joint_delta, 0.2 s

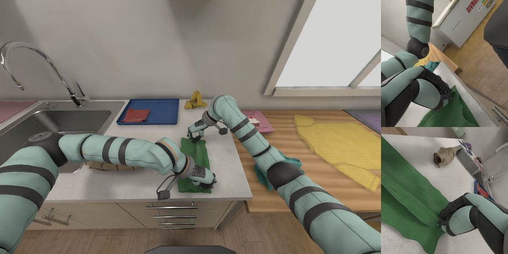R joints 60 20 -25 82 102 -110 -2, 530 -25 932, 1 -4 -100, 7 100 -4, 0, tips 11 37 103, 19 47 105, 3 48 105. L joints 77 43 -73 126 83 -56 23, 329 -46 931, 6 -10 -99, 4 99 -10, 0, tips 11 -35 103, 17 -44 104, 3 -47 104. Torso joints 234. Base. Head 0 35. Camera 153 0 1364, 73 0 -68, 0 -100 0

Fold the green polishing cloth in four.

R496503502500501500495500t502505498i499493497m500497499 L503488495494495495508500t502495498i500503499m500501499 B500500500
